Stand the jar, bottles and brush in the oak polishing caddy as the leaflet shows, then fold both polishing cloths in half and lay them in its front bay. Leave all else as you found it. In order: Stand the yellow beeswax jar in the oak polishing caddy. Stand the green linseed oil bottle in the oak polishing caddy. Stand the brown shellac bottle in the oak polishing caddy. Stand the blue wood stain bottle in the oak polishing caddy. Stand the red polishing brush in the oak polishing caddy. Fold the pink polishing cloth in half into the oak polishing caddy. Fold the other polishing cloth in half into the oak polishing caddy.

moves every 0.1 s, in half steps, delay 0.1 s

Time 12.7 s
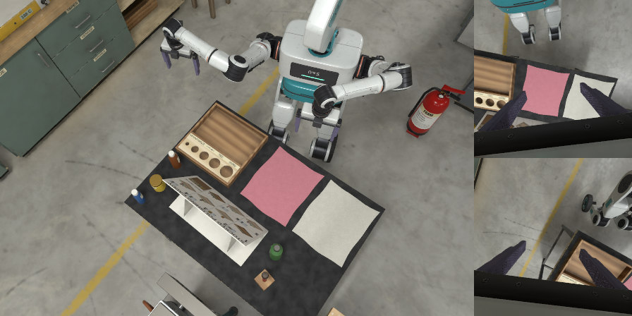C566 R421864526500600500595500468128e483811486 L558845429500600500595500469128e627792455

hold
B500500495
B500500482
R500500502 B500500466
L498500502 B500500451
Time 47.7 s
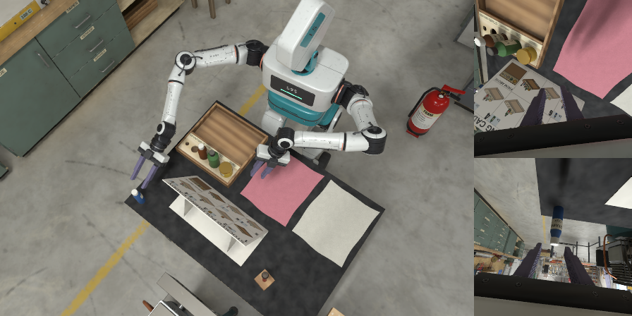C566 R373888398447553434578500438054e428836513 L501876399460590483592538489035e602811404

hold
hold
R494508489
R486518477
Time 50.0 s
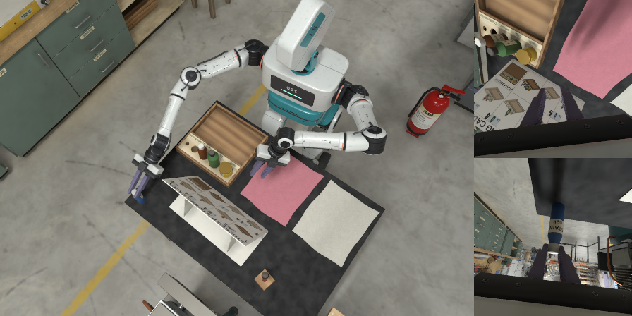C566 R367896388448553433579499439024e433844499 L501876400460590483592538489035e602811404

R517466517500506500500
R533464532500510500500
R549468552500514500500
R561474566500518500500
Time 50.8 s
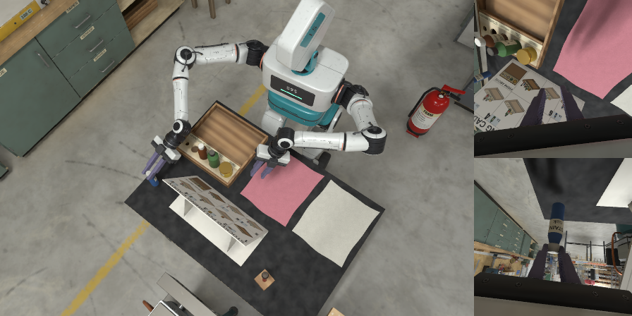C566 R385885407435553445565500424024e428830517 L501876399460590483592538489035e602812404

R568482572500528498500
R568482574502528500500
R570480574502530500500
R572480572502530498500
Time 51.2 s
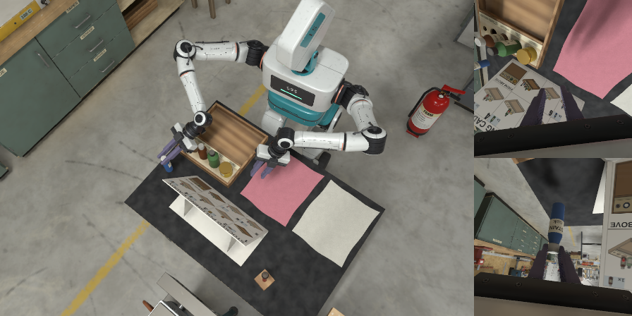C566 R400880423426553459548500412024e429826520 L501876399460590483592538489035e602812404

R572488572502528498500e515476476
R570500574500528500500e515478474
R564510571500524500500
R557518563502520500500
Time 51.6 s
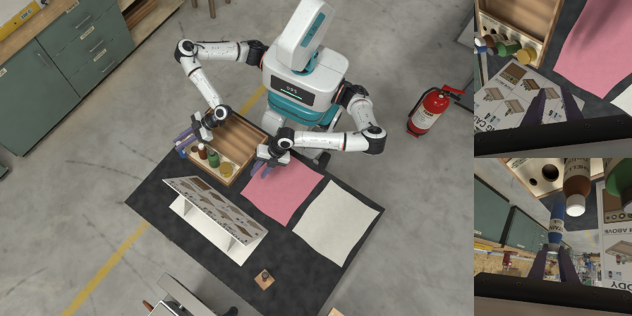C566 R416878439419553475529499404024e432822516 L501876400460590483592538489035e602812404

R539524544502514498500
R520524522502510498500
R508514510
hold
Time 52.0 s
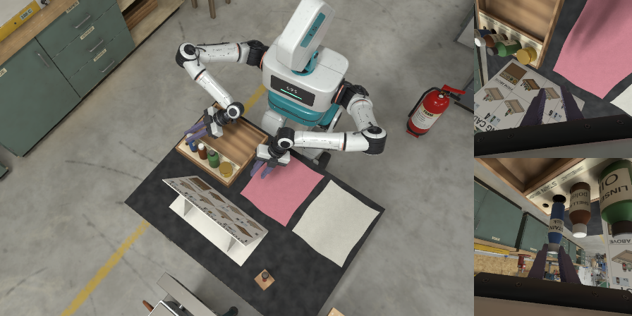C566 R425882449417553485518500402024e433822511 L501876400460590483592538489035e602812404

hold
hold
R500508498
R501514496
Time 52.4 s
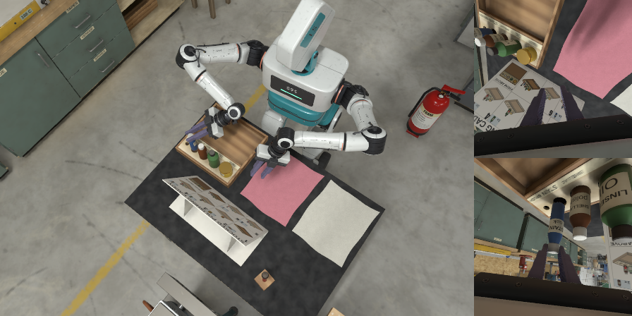C566 R425883449417553485517500401024e433822511 L501876400460590483592538489035e602812404

R501518496
R500522500
R500528500
R500532500
